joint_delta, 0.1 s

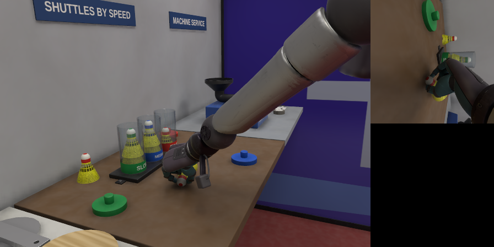R joints -74 102 -49 93 116 0 -60, 519 103 819, 10 -61 -79, 99 16 0, 12, tips 15 28 125, 15 66 126, 6 44 74, -10 40 66, -21 39 59. Torso joints 870. Base. Camera 229 798 1172, 35 -90 -25, -93 -36 -4

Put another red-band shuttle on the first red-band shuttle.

R500501500499500501500488t501504499i501496499m500500497r500500497l500500498 B500500500
